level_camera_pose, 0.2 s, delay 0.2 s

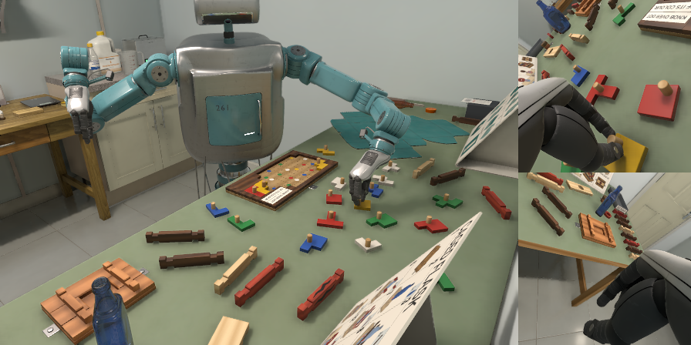R -485 335 952, 0 100 0, 20 0 -98, 12, tips 15 28 125, 15 65 126, 7 43 74. L 260 501 857, 0 100 0, 73 0 69, 2, tips 15 -33 124, 16 -56 126, 6 -44 71. Base. Camera 1310, -1 43 90, 100 3 0
R379584488500600500520500402012t500500500i500500500m500500500 L565625464500600500573500569002t500500500i500500500m500500500 B500500500

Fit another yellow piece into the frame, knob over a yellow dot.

Rt500500499 L562615470500600500581500559000t501496499i501505498m500500499
